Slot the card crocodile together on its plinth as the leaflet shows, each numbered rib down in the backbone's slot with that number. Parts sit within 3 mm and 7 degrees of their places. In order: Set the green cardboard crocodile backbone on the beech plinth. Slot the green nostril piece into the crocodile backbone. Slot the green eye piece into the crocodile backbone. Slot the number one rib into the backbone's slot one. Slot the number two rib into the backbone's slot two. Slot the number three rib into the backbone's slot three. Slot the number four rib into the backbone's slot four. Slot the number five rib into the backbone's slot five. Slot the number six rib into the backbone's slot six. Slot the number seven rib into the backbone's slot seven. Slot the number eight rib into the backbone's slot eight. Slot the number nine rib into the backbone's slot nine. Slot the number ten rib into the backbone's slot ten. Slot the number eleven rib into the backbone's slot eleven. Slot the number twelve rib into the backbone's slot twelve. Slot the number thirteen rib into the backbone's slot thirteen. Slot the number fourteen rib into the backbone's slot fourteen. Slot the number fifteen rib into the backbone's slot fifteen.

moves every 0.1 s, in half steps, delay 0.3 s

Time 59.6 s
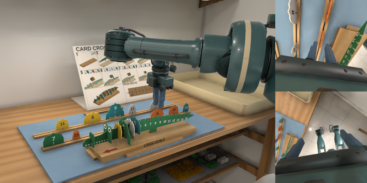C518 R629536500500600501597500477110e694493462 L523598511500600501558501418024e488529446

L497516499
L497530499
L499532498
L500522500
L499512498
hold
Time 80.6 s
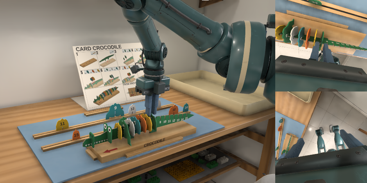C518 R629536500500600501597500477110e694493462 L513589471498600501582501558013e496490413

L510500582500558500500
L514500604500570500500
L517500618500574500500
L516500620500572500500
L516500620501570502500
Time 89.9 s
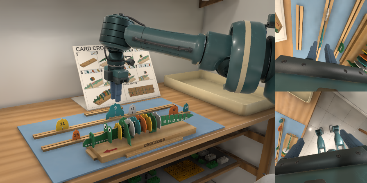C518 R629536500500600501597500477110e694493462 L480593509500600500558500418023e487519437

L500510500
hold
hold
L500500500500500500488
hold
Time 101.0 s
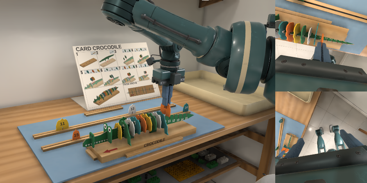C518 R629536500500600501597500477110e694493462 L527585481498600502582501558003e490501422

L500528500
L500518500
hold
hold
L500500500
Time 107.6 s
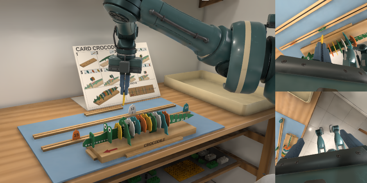C518 R629536500500600501597500477110e694493462 L493576481497600501600503499003e493497409

L605504507501448497500
L583516505501460497500
L557530504501474497500
L529534504499486498500
L511528500
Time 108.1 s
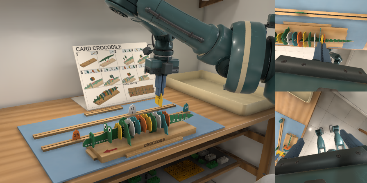C518 R629536500500600501597500477110e694493462 L523576483497600501588502547003e493496420

L502516499
L500506500
hold
hold
L503502501
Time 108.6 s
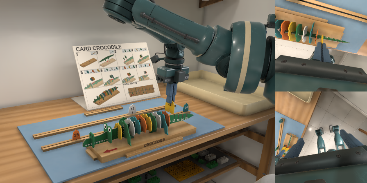C518 R629536500500600501597500477110e694493462 L531583484498600501582501558003e491500427

L506506504
L504510505
L501512502
L502520499
L502530499
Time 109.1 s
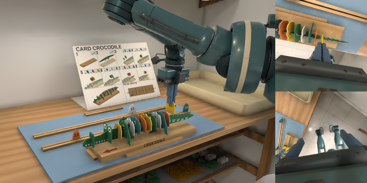C518 R629536500500600501597500477110e694493462 L532584484498600501582501558003e491501428

L500536500
L500534500
L499526498
L499516498
L500508500
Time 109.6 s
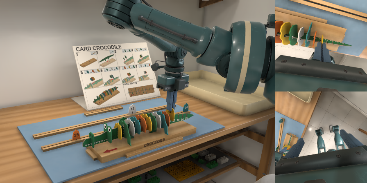C518 R629536500500600501597500477110e694493462 L532591485498600501582501558003e490503432

hold
hold
L500500500500500500510
hold
hold
hold
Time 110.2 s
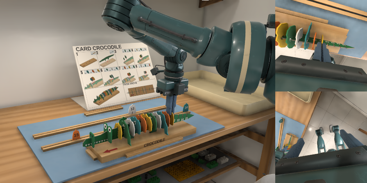C518 R629536500500600501597500477110e694493462 L532594484498600501582501558003e489505433

hold
hold
L500484500
L500466500
L494456500500510500500
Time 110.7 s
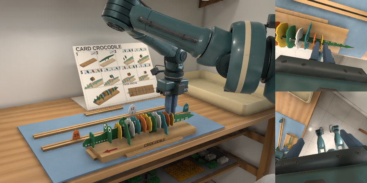C518 R629536500500600501597500477110e694493462 L532594484498600501582501558013e489505433

L484460502500526500511
L467476502500548500500
L450492504499564498500
L431500505499574498500
L419502506500578500500
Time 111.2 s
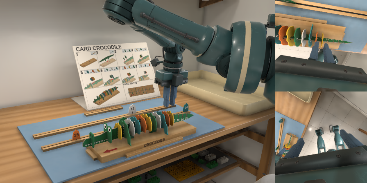C518 R629536500500600501597500477110e694493462 L529586485498600501589501546020e491500429

L411500508501578502500
L409502507500578500500
L410508507500578500500
L419516506501578502500
L433536504501576502500
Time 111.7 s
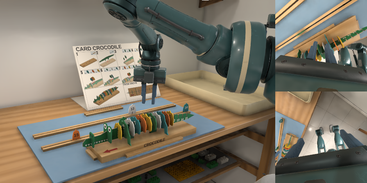C518 R629536500500600501597500477110e694493462 L509585486499600501598501480024e492497421

L448554503500568500500
L467552504500548500500
L484536502501528502500
L496518500501512502500
L499506498
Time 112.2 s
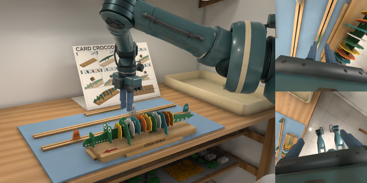C518 R629536500500600501597500477110e694493462 L491594487501600500565500424024e490502420

hold
hold
L498516501500500500489
L498530501501500502500
L498530501
L500520500
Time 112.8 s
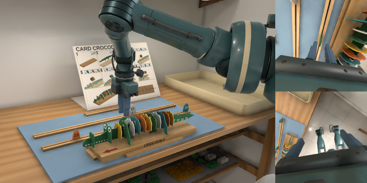C518 R629536500500600501597500477110e694493462 L489598487500600500558500419024e489504422

L500510500
hold
hold
L500500500500500500488
hold
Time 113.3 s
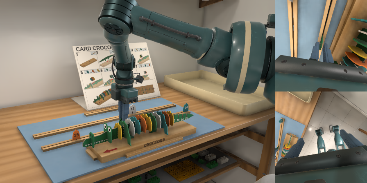C518 R629536500500600501597500477110e694493462 L489604487499600501558501419013e488506425

hold
hold
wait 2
L500482500
L502462499500498500500
L511434500500484500500
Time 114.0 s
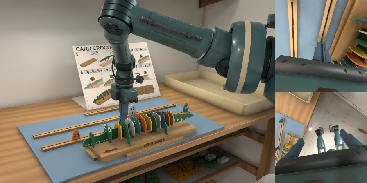C518 R629536500500600501597500477110e694493462 L489604487499600501558501419003e488506425

L526416501500466500500
L545406500500446500500
L562412500500434500500
L577438500499428498500
L588464501499424498500
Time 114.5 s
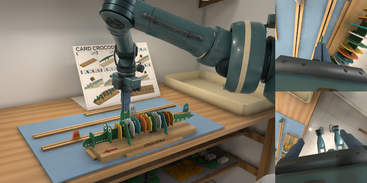C518 R629536500500600501597500477110e694493462 L492591487499600501568502427003e490501420

L592486501499424498500e502494521
L594496500499424498500e496504529
L592502499502424499500e497504537
L585506499502424499500
L570518499501428497500
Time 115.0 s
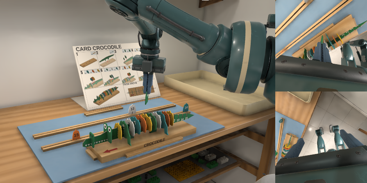C518 R629536500500600501597500477110e694493462 L513576487498600501599502484003e493495419

L553532499501436497500
L534536500501454497500
L520530501499474498500
L507516502500490500500
hold
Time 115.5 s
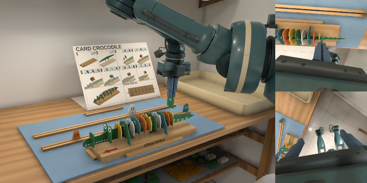C518 R629536500500600501597500477110e694493462 L533580487498600502588501548003e492498431

L500500500
hold
hold
L503502501
L504506500
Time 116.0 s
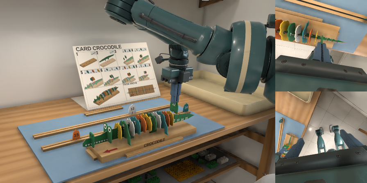C518 R629536500500600501597500477110e694493462 L536584487498600502582501558003e491501434

L504508500
L503512501
L502520499
L500530500
L500534500
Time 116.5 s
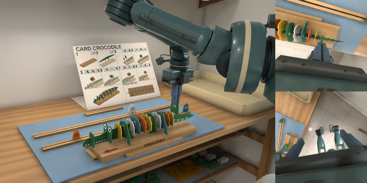C518 R629536500500600501597500477110e694493462 L536586488498600502582501558003e491502436

L500534500
L500526500
L499518498
hold
L500502500
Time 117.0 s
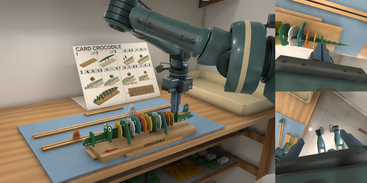C518 R629536500500600501597500477110e694493462 L536593488498600501582501558003e490506438

hold
hold
L500500500500500500510
hold
hold
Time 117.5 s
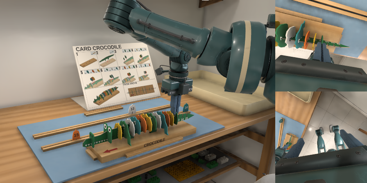C518 R629536500500600501597500477110e694493462 L536595488498600502582501558003e490507439

hold
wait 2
L500482500
L498464501500502500500
L491454505500512500500
L484458515500524500511
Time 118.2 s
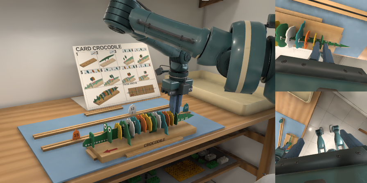C518 R629536500500600501597500477110e694493462 L536595487498600502582501558013e490507439

L468474529500546500500
L453490544498564501500
L436500557498574501500
L425502567500578500500
L422500571500578500500
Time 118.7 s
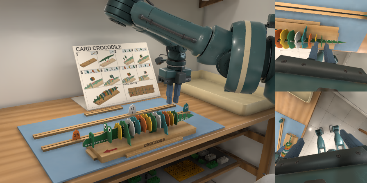C518 R629536500500600501597500477110e694493462 L533585491498600502591501541023e491502435

L422500571500578500500
L422508571501580502500
L423518568501580502500
L436540557501574502500
L451556545501568502500
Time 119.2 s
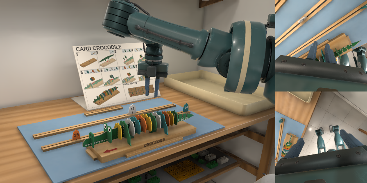C518 R629536500500600501597500477110e694493462 L513585508500600501596500472024e489511439

L468552529503548501500
L483536517503526501500
L494518507501512502500
L499506503
hold
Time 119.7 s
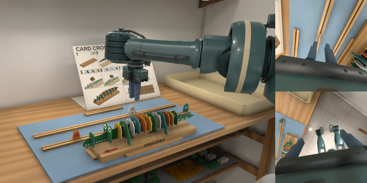C518 R629536500500600501597500477110e694493462 L498595521500600500562500422024e488530447

hold
L500516500500500500489
L497532499
L499534498
L500524500
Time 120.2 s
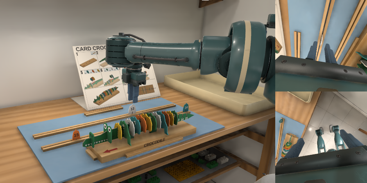C518 R629536500500600501597500477110e694493462 L497597522500600500558500418024e489533447

L500512500
hold
hold
L500500500500500500488
hold
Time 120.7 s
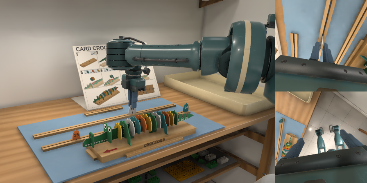C518 R629536500500600501597500477110e694493462 L497604521500600500558500418013e489535448

hold
hold
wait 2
L500482500500498500500
L502462499500496500500
L512434491500484500500
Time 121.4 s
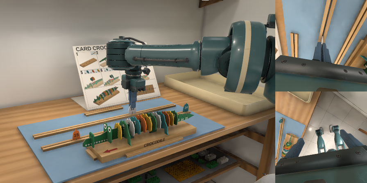C518 R629536500500600501597500477110e694493462 L497604521500600500558500418003e489535448

L525414482500466500500
L542404469500446500500
L558412456500434500500
L573438444500426500500
L581464439499424498500
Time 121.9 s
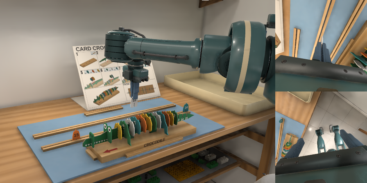C518 R629536500500600501597500477110e694493462 L501588519499600501572501430003e488523444

L585486437499424496500
L585496437499424498500
L583502438499424498500
L580508441499426498500
L569522450499428498500
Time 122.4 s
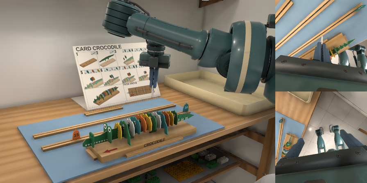C518 R629536500500600500597500477110e694493462 L519576506498600502599502484003e489509438

L554538462499436498500
L534538476501456497500
L519530488501474497500
L509516495
hold
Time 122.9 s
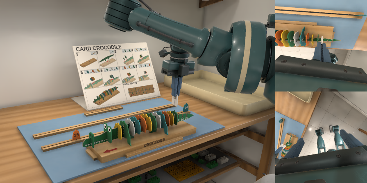C518 R629536500500600501597500477110e694493462 L538581492498600501588501548003e490506438

L500502500
hold
hold
L501502502
L503506503
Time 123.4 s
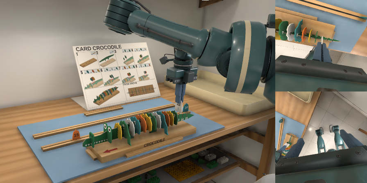C518 R629536500500600501597500477110e694493462 L540585490499600502582500558003e490508439

L505508502498500501500
L503512501
L500520500
L500528500
L500534500
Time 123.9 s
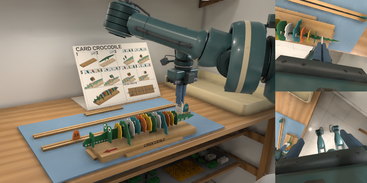C518 R629536500500600501597500477110e694493462 L541586491498600501582501558003e489510441

L500534500
L500526500502500499500
L500516500
L499508498
hold
